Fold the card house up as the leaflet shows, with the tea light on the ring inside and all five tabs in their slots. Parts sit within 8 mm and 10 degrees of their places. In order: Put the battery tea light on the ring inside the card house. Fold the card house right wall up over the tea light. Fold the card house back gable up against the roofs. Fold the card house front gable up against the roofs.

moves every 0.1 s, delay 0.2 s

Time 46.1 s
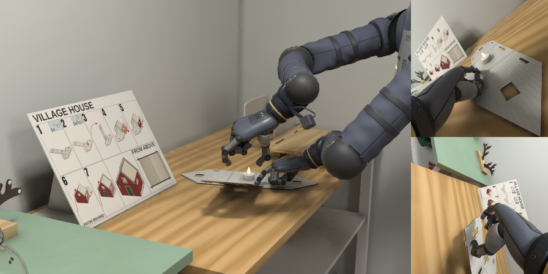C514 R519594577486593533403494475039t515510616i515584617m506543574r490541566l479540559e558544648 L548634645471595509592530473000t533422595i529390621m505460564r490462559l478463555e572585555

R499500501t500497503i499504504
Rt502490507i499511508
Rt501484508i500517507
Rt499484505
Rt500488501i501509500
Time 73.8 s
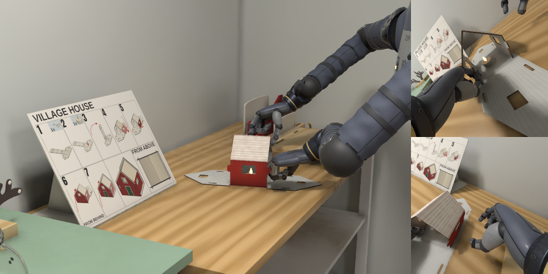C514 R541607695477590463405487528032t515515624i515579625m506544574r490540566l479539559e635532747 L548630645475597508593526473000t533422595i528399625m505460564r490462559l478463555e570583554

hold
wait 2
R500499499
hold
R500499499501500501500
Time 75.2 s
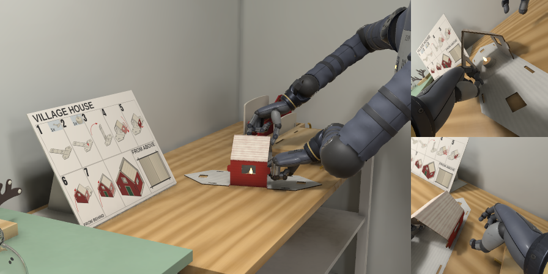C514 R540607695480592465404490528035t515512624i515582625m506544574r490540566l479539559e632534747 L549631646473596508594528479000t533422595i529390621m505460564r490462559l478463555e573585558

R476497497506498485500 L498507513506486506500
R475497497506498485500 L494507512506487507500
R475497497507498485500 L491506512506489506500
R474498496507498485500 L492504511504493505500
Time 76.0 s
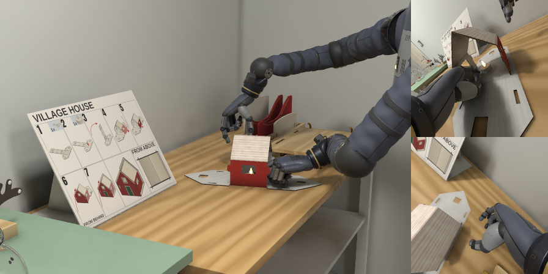C514 R521605693519596481406524524036t515512624i515582625m506544574r490540566l479539559e604546738 L546635656457590509590541513000t533422595i529390621m505460564r490462559l478463555e583590574

R463509486502504492500 L500500501
R464509486502505493500 L501500498
R466509487502505493500 L502498496500501499500e503504494
R473508490502504495500 L507496492498504497500e505507486
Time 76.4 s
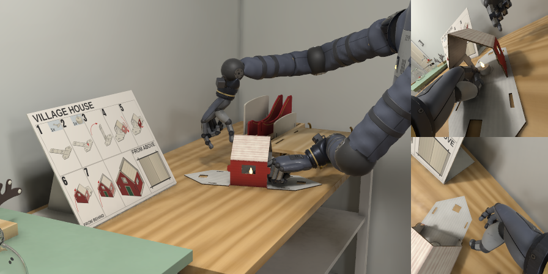C514 R505609688535592483412538529036t515512624i515582625m506544574r490540566l479539559e581550721 L545635657457590509590541513000t533422595i529390621m505460564r490462559l478463555e584589576

R481505493501502497500 L514492488496507495500e506509479
R490503497 L522488486494510493500e503508476
R497500499500501500500 L527485487493513492500
L527481489494514493500
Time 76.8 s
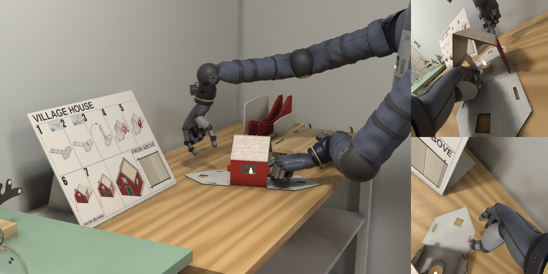C514 R495612684541590483417544534036t515512624i515582625m506544574r490540566l479539559e572550710 L549633654462592509592538507000t533422595i529390621m505460564r490462559l478463555e586592571

L525476492495513494500
L520470497495512496500
L513465502496510499500e487491504
L508461506497509500500e485488508
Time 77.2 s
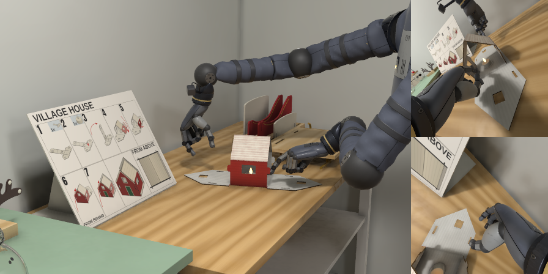C514 R494612684541590483417544534036t515512624i515582625m506544574r490540566l479539559e571550709 L560625649473596507595528486000t533422595i529390621m505460564r490462559l478463555e584593562

L505461506497508500500e486488510
L500461506498507500500e486487511
L494462506499505500500e481483512
L486465507499503498500e475477513
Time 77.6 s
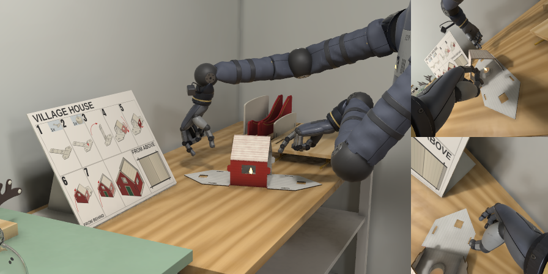C514 R494612684541590483417544534036t515512624i515582625m506544574r490540566l479539559e571550709 L565609651475597505592526471000t533422595i529390621m505460564r490462559l478463555e578588565

L480469510498502495500e471470512
L478476511498503493500e473468510
L481485510498503492500e478473506
L488493507499502494500e487483503
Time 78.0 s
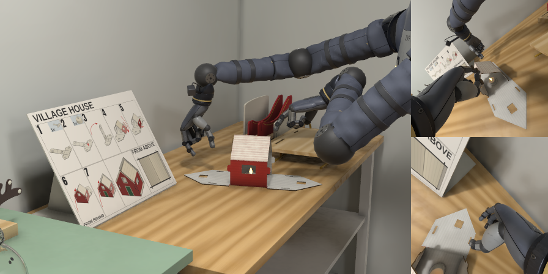C514 R494612684540590483417544534036t515512624i515582625m506544574r490540566l479539559e571550709 L558592655480598504591521464000t533422595i529390621m505460564r490462559l478463555e565575571

L495497503e495492501
hold
hold
hold
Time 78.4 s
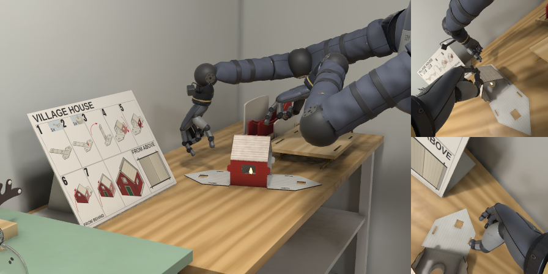C514 R494612684541590483417544534036t515512624i515582625m506544574r490540566l479539559e571550709 L554589657487599503591514462000t533422595i529390621m505460564r490462559l478463555e562570572

Lt500502503m500500501
Lt499518517i498501502m500502514
L500500500t493548531i497502503m500487544r500500502l501500501
Lt487574527i496504503m501453558r500499504l501499503
Lt486569514i497504502m501441546r500498506l501499504
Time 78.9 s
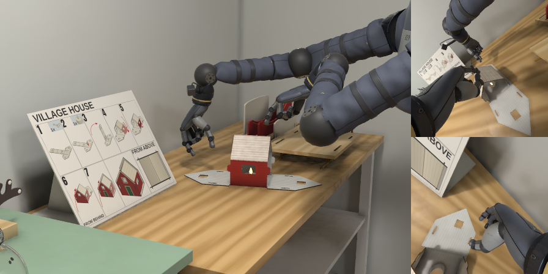C514 R494612684541590483417544534036t515512624i515582625m506544574r490540566l479539559e571550709 L554589657486599503591514462000t533425599i528390621m505461567r490462559l478463555e562570572

Lt488548500i498502501m501450520l501499502
Lt493524495m501471502l500500501
Lm500485499l500499501
Lm500492499r500499501
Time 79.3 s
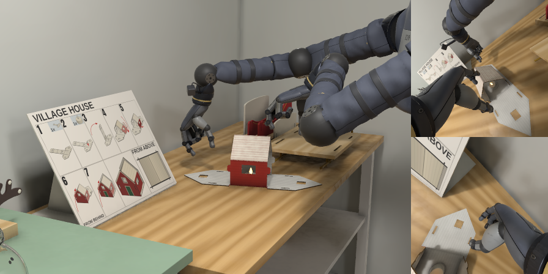C514 R494612684541590483417544534036t515512624i515582625m506544574r490540566l479539559e571550709 L554589657486599503591514462086t519502626i524394624m506408626r490461564l479462558e562570572

hold
Lt500501500
hold
hold
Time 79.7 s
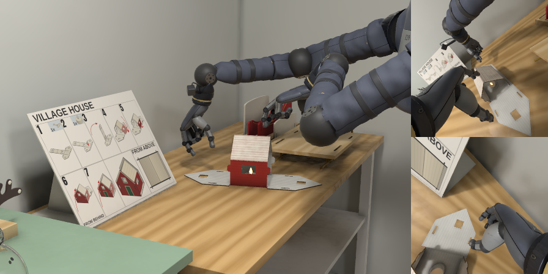C514 R494612684541590483417544534036t515512624i515582625m506544574r490540566l479539559e571550709 L554589657486599503591514462096t515513623i524394624m506394625r491459566l479461559e562570572

hold
R500501500 L500507500e496496498
R500502500 L500513500e493492496
R500503499 L499516499e492490496
R500503499 L500515500e493491496
R500503500 L500512499e497496498
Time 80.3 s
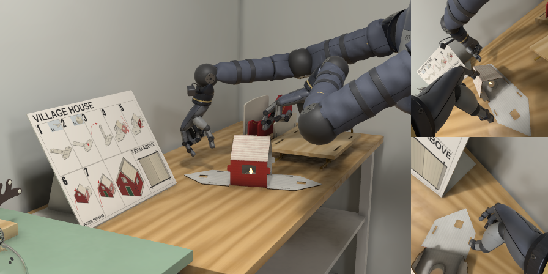C514 R494612684541590483417544534036t515512624i515582625m506544574r490540566l479539559e571550709 L554593657486599503591514462096t515513623i524394624m506394625r491459566l479461559e559568570

R500502500 L500508499e500500499
R500502500 L502503499
R500503500 L504501500
R500503500 L505501500
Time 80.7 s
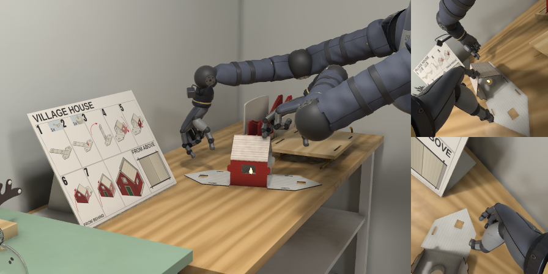C514 R494613683541590483417544534036t515512624i515582625m506544574r490540566l479539559e571550709 L554598657486599503591514462096t515513623i524394624m506393625r491459566l479461559e559567570

R500503500 L507500499
R500506499 L507500498m501502501
R500510499500500499500 L507500498
R499512499 L506500498i499501501
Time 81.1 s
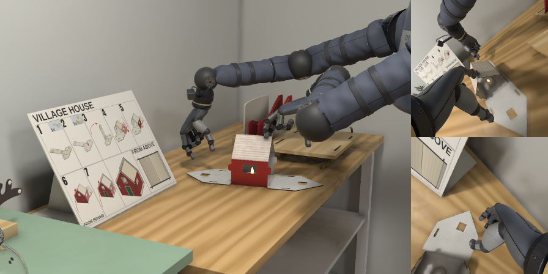C514 R494615684541590483417544534036t515512624i515582625m506544574r490540566l479539559e571551708 L556598657486599503591514462096t515513623i524393624m506392625r491459566l479461559e559567570

R499512498500500499500 L505500499
R500511496499500499500 L503500500m501502500
R500510494499500498500 Li499501500
R501506491
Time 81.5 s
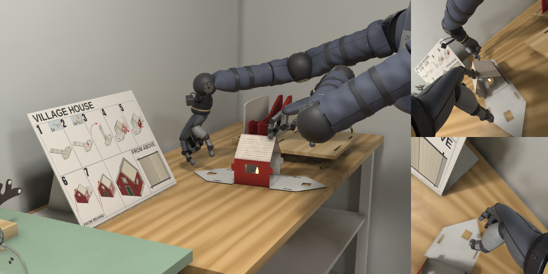C514 R494620683542589483418546534036t515512624i515582625m506544574r490540566l479539559e570553705 L559597656486599504591514462096t515513623i524395624m506394626r491459566l479461559e560568570

R502502488 Li500499500
R503495490e499496502 Lm501500500
R502489492 Li500497499
R502484495 L499501500m501499500
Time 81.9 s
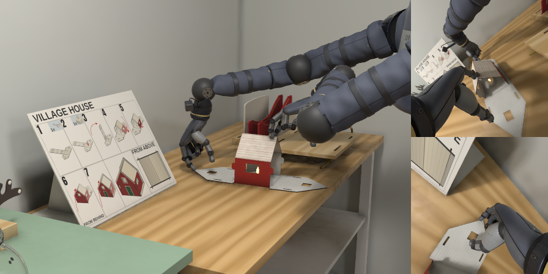C514 R494622679543588482418547534036t515512624i515582625m506544574r490540566l479539559e570554703 L559597656486599504591514462096t515513623i523397625m506395625r491459566l479461559e560568570

R503482496 L498501500
R505479497 L496500500
R507478496 L493500501i500499499m501500500
R510479496 L492501502
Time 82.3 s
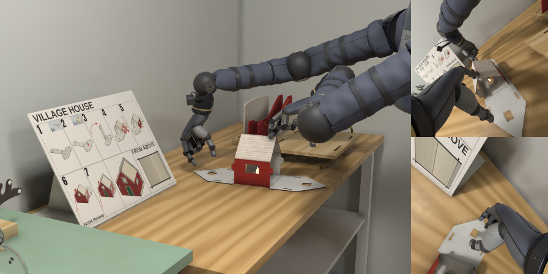C514 R496615676543588482418547534036t515512624i515582625m506544574r490540566l479539559e570551706 L559597656486599503591514462096t515513623i524394624m506394625r491459566l479461559e560568570

R513479495 L492501502
R517479494 L493501501i499497499
R520480493 L494502501
R523481493499500498500 Li499496498
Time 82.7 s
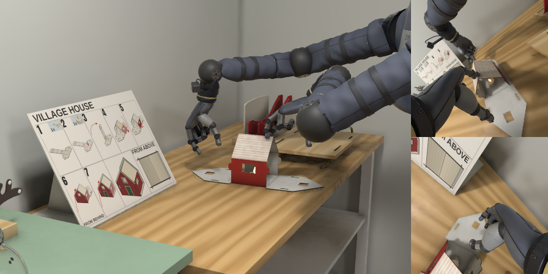C514 R500607675543588482418547534036t515512624i515582625m506544574r490540566l479539559e572549710 L556597657486599504591514462096t515513623i524397625m507394625r491459566l479461559e559567570

R524481494498500496500 L499502500
R524484494498500496500e507493512 L500503500
R523488494499500497500 L500503500
R521493495499500497500 L500503500
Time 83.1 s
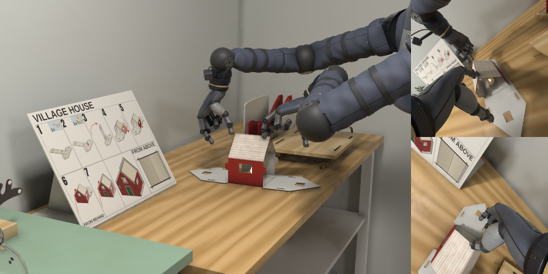C514 R509598672545587481419549534036t515512624i515582625m506544574r490540566l479539559e576547716 L554598657486599504591514462096t515513623i524395624m507393625r491459566l479461559e559567569

R517496496499500497500 Li499496498
R513498497 Lm501502501
R510500498
R508501498 L500503500
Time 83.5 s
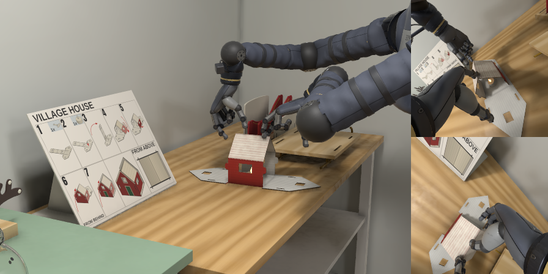C514 R519594669548585480421552533036t515512624i515582625m506544574r490540566l479539559e579546721 L554598657485599504591515462096t515513623i524395625m506393625r491459566l479461559e559567569

R507501498
R506501499 Lm500502501
R505502499
hold
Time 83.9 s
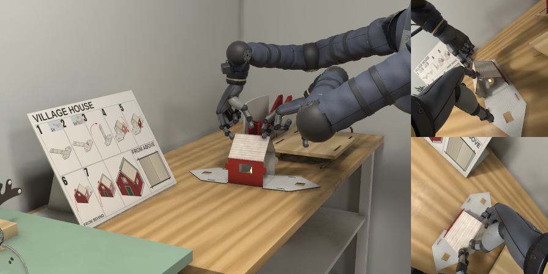C514 R523594668549585480422553533036t515512624i515582625m506544574r490540566l479539559e581546722 L554598657485599504591515462096t515513623i524395625m506393625r491459566l479461559e559567569

hold
R495499501 Li500495497
R490498502i501497500 Lm502502500
R488499502 L500502500i500494497
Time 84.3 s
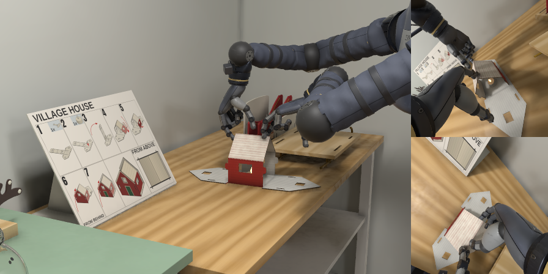C514 R524595668549585480422553533037t515512624i515584625m506544574r490540566l479539559e581547722 L554598657485599504591515462096t515513623i524395624m505393626r491459566l479461559e559567569

R489500502 L500501500
Li499494497
Ri500501500
R500500500 Li499494496m502503500
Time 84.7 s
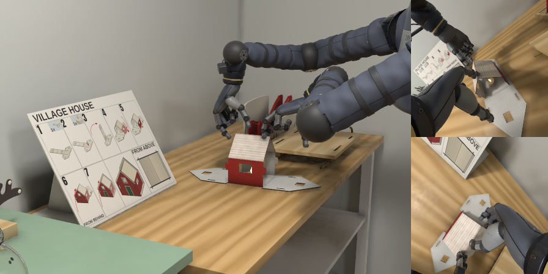C514 R520594669549585480422553533036t515512624i516582625m506544574r490540566l479539559e579546721 L554598657486599504591515462096t515513623i524394624m506393625r491459566l479461559e559567569

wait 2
Li499494497
Li499494497
Li499494497
Lm501503501
R500500501500501500500
R502500505500505500500
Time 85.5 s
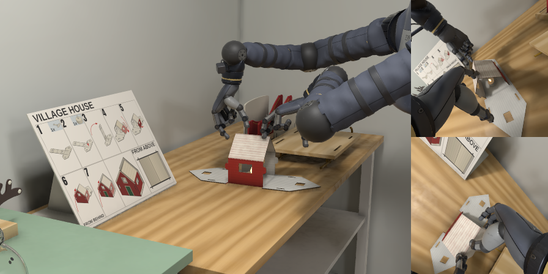C514 R519594669549585480422553533037t515512624i516583625m506544574r490540566l479539559e579546721 L554598657486599503591514462096t515513623i524391623m506393625r491459566l479461559e559567569

R503500509500510500500 L501502500
R504500511500512500500 Li500496498
R504500509500511500500 L501503500m501503501
R506500504500506500500 Li500497498
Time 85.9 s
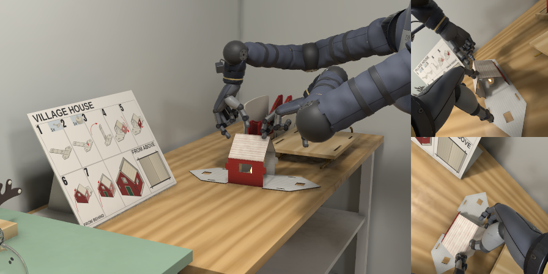C514 R520594671546585475425553540037t515512624i516583625m506544574r490540566l479539559e581546722 L554598657486599504591515462096t515513623i524391623m506393625r491459566l479461559e559567569

R508500499
R508501497
R507501496 Li499497498
R508502496 Li499498498
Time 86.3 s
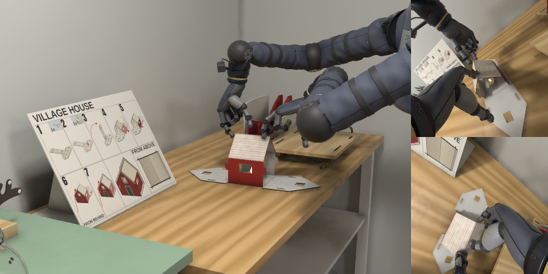C514 R523594672544585471428553546037t515512624i516583625m506544574r490540566l479539559e583547724 L554598657485599504591515462096t515513623i524391623m506394625r491459566l479461559e559568569

R509501496
R507501498
R502501499i500496500
R493500502i500494500
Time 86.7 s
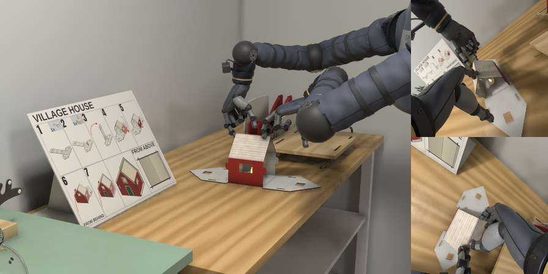C514 R526594671544585471428552546039t515512624i515586625m506544574r490540566l479539559e585547725 L554598657485599504591515462096t515513623i524392623m506395626r491459566l479461559e559567569

R486499505
R485499506 L500502501m502501500
R489500504i499500500 L500501501
R495500502 Lm502500500
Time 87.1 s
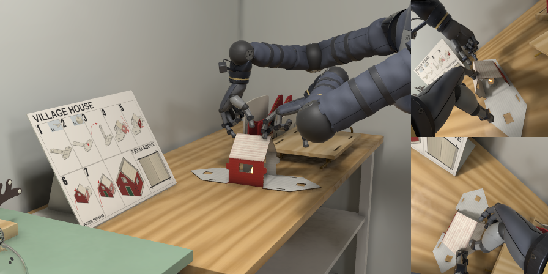C514 R522594673544585471429553546036t515512624i515581625m506544574r490540566l479539559e583547724 L554598657485599504591515462096t515513623i524392624m506395626r491459566l479461559e559568569

Ri500501500 L500501500
R500500501 Li500496498m502499500
hold
Lm502499500
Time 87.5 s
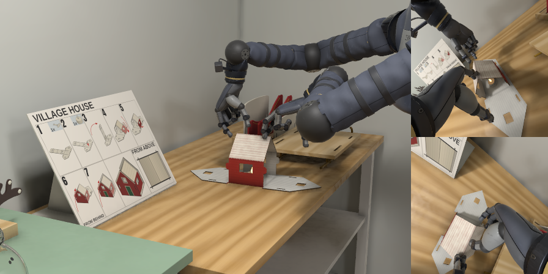C514 R521594673544585471429553546036t515512624i515582625m506544574r490540566l479539559e583547724 L554598657486599504591515462096t515513623i524393624m506395626r491459566l479461559e559567569

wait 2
R499500500 Lm502498500
R496500502 L500500501
R492500505e497495499 L500498501i499496497
R486501510 L500495500499501499500m501499499
R481502514 L500494499500503500500
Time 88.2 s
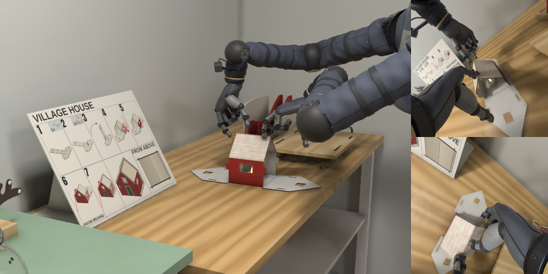C514 R520594674544585471429553546036t515512624i515582625m506544574r490540566l479539559e582546723 L554598657486599503591514462096t515513623i524392624m507393626r491459566l479461559e559567570

R480506516501501501500 L499495496500509500500i500499500m498500500e492493488
R481511517 L498498494500514500500i500501500e491492480
R482516516502500502500 L499501494500512500500i501502501e494495481
R484520515502500503500 L500504496500508500500
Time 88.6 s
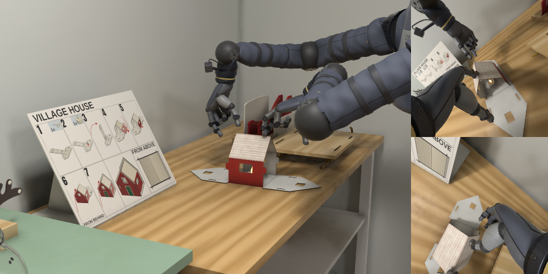C514 R512596680544585471429552547036t515512624i515582625m506544574r490540566l479539559e579546721 L553596656486599504587514453096t515513623i523392623m507393625r491459566l479461559e556565565

R486523516502501504500 L500506499500504499500m500501500
R487524516502501504500 L499506500i500501500
R487522514502501503500
R488520513502501503500 L501502499500500500500
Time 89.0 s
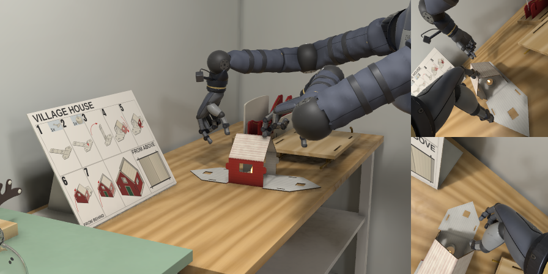C514 R505605687540588473427548548036t515512624i515582625m506544574r490540566l479539559e578548719 L553597655488599506582513445096t515513623i524394624m506393625r491459566l479461559e556565561

R491515510 L502502499
R495509506501500502500 L503501499
R498504502 L505501498i499501501
R499501501 L507501497
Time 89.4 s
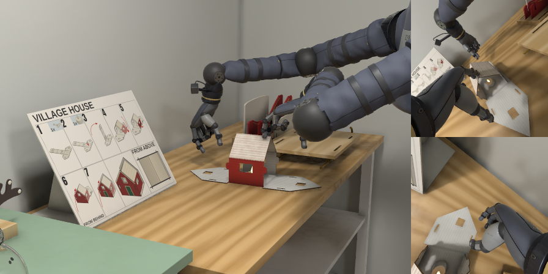C514 R500612692538589475426545550036t515512624i515582625m506544574r490540566l479539559e578550717 L553598655487599506582514445096t515513623i524393624m506393625r491459566l479461559e556565561

L507501497m501502500
L507501497i499503500
L506501497i499503500
L505501498i499502501m502503501
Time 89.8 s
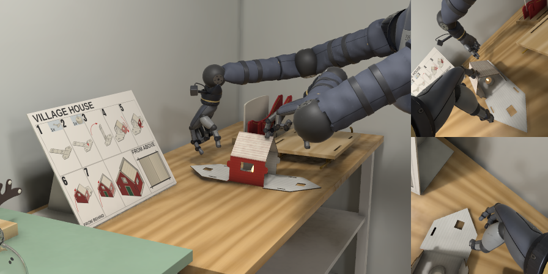C514 R500613693536590475425544550036t515512624i515582625m506544574r490540566l479539559e578550717 L556598654487599506582514445096t515513623i524393624m506392625r491459566l479461559e557566561

L503501498i499503501
L502501499
Li499505501
Li499505501
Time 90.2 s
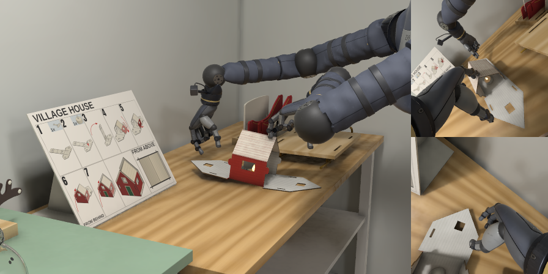C514 R500613693536590475425544550036t515512624i515582625m506544574r490540566l479539559e578550717 L558597653487599506582514445096t515513623i524394624m506393625r491459566l479461559e557566561

Li498506502m501502501
Li498507502
Li498508502
Li498508502
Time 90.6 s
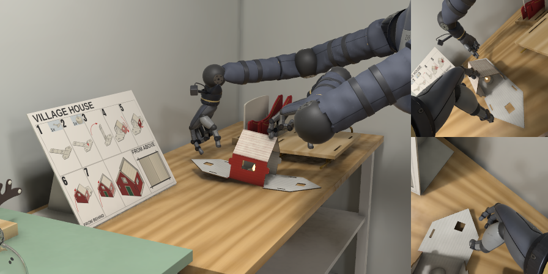C514 R500613693536590475425544550036t515512624i515582625m506544574r490540566l479539559e578550717 L558597653487599506582515445096t515513623i524396624m506394626r491459566l479461559e557566561

Li498509502
Li498509502m502499499
Li498510502
Lm502498499
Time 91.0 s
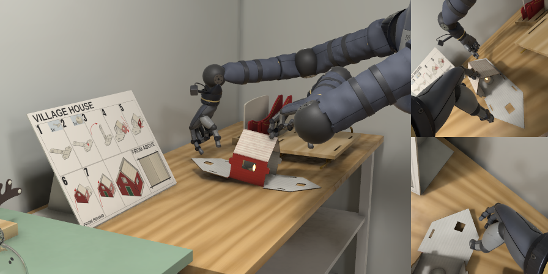C514 R500613693536590475425544550036t515512624i515582625m506544574r490540566l479539559e578550717 L558597653486599506582515445096t515513623i524399625m506396626r491459566l479461559e557566561

L500503499499500499500
Li498509502m501497500
hold
Lm501496500
hold
Lm502496499
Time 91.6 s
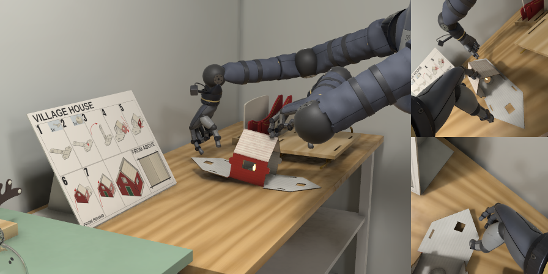C514 R500613693536590475425544550036t515512624i515582625m506544574r490540566l479539559e578550717 L558597653486599507582515444096t515513623i524400626m506396625r491459566l479461559e557566561

hold
Lm502496499
Li497508502
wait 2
Lm501498500
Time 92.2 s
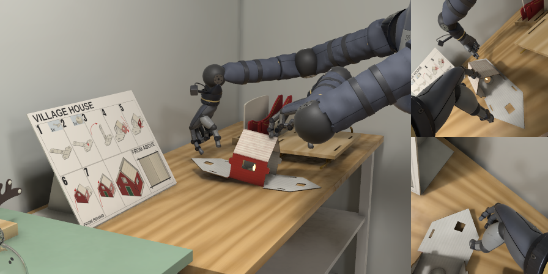C514 R500613693536590475425544550036t515512624i515582625m506544574r490540566l479539559e578550717 L558597653486599507582515444096t515513623i524400626m506393625r491459566l479461559e557566561

R500501500 Li497507501
R499506499 L500503499i498506501
R499511499500499499500
R499513499 Li498505501
R498513499499500499500
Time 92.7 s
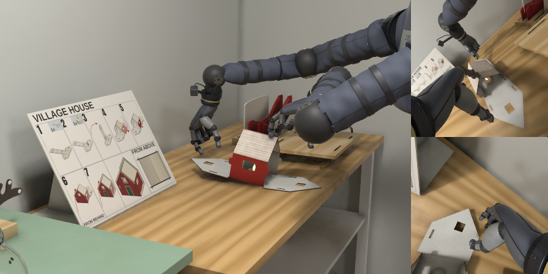C514 R499615693536590475425544550036t515512624i515582625m506544574r490540566l479539559e577551716 L558597653486599507582515444096t515513623i523400626m506393625r491459566l479461559e557566561

R498512496499500499500
R499510493499500498500 Lm502499500
R500507491
R500503489 Lm502500500
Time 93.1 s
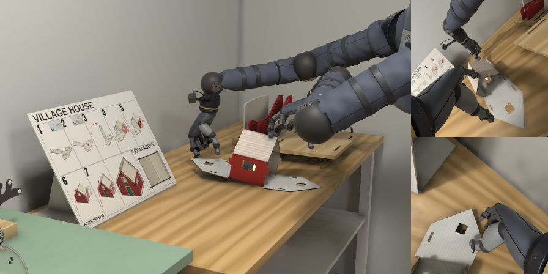C514 R499620692538589475426546549036t515512624i515582625m506544574r490540566l479539559e576553714 L558597653486599507582515444096t515513623i523400626m506392625r491459566l479461559e557566561

R500496490 Lm501500501
R500490491
R501484493 L499503499m501501501
R502482496e500490507 L498503500
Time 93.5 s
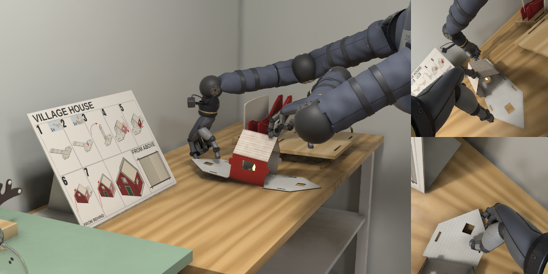C514 R499621688539588474427547549036t515512624i515582625m506544574r490540566l479539559e575554712 L558597653486599507582515444096t515513623i523400626m506392625r491459566l479461559e557566561

R503481496 L496504501
R505480495 L494504502
R508480493i500499501 L492505502m502500500
R511480493 L492505503
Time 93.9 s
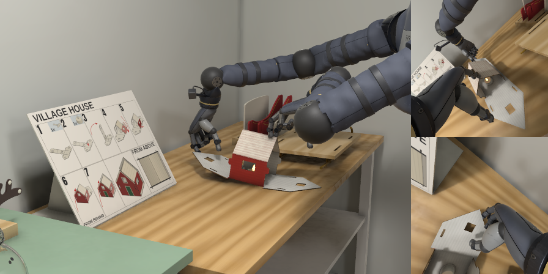C514 R500614685539588474426547549037t515512624i515583625m506544574r490540566l479539559e575551714 L557597653486599507582515444096t515513623i523401626m506393626r491459566l479461559e557566561

R514480491 L492506502
R516481490i500497500 L494506502
R511488493i500497500 L496506501i498503500m503499499
R504496498i500496500
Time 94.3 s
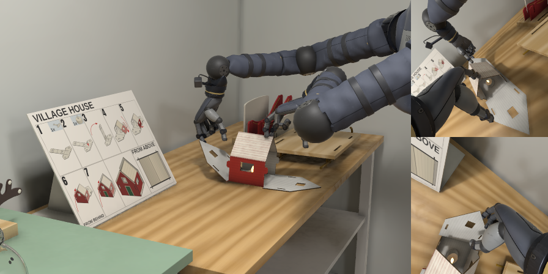C514 R506604682539589474426547549037t515512624i515584626m506544574r490540566l479539559e578548719 L554597655486599507582516444096t515513623i523401626m506394626r491459566l479461559e556566561

hold
Li498505501
hold
hold
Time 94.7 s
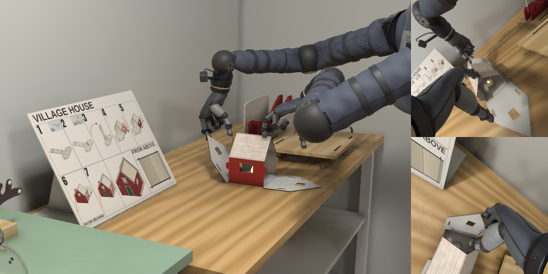C514 R508602680539588474426547549037t515512624i515583626m506544574r490540566l479539559e579548720 L553597655486599507582516444096t515513623i523400625m506394625r491459566l479461559e556566561

Ri501497499 Li498507501
Li498508502
Lm503499501
Lm503499501
hold
Li499507501
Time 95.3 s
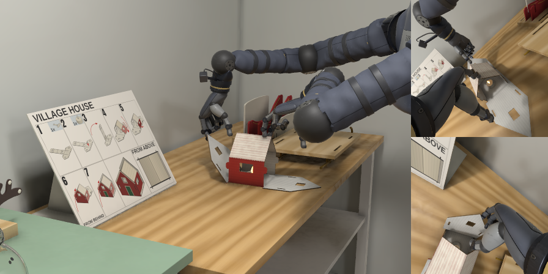C514 R508602680539588474426547549036t515512624i515581625m506544574r490540566l479539559e579548720 L553597655485599507582516445096t515513623i523402626m506394626r491459566l479461559e556566561

Ri500499500
hold
Lm503498500
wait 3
Ri500499500 Li498507502
Ri499499500
Li498507501
Li498506501m502498500
hold
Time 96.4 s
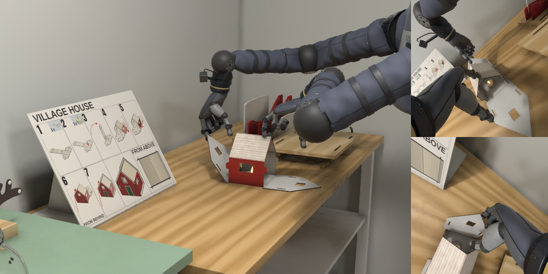C514 R508602680539588474426547549036t515512624i515582625m506544574r490540566l479539559e579548720 L553597655485599507582516445096t515513623i524402627m507394626r491459566l479461559e556566561

Li498505501
Ri501498501 Lm502498499
hold
Li497505500
R500500500i500498500 Li497505501m502498500
hold
Li498506501
